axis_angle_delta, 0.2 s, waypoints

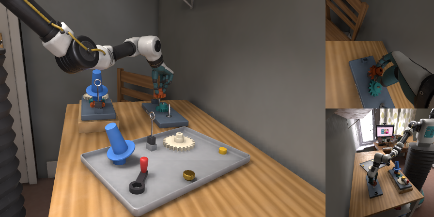R 599 -458 102, 0 0 -100, 96 -27 0, 23, tips 15 28 124, 24 65 125, 6 66 125, -10 43 56, -22 42 51. Base. Camera -449 -769 354, 92 26 -29, 28 -96 4

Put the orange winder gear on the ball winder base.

position: -0.1 0.0 -1.3; rotation: -0.10 -0.19 -0.98 2.2; gripper: 0.8; thumb: 0.3 2.4 -0.9; index: -0.2 -1.2 -0.4; middle: 0.0 -1.2 -0.5; ring: 0.0 0.0 0.0; little: 0.0 0.0 0.0
base: 0.0 0.0 0.0
